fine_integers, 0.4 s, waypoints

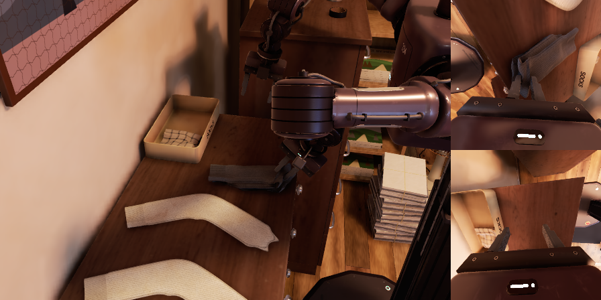R 477 -157 142, 21 0 -98, -98 0 -21, 70. L 368 62 41, 46 -20 -86, 79 -35 50, 20. Base. Camera 332 947 766, 17 -78 -60, -98 -21 0
47729,-15698,14206,-21110,21112,-2216,6979,36771,6190,4098,22429,14553,3936,1998,0,0,0

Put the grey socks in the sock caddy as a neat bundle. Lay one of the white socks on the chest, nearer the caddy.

47597,-14376,13922,-21302,21125,-1981,6979,35475,6998,6554,22578,14784,3773,3803,-11,-2,0
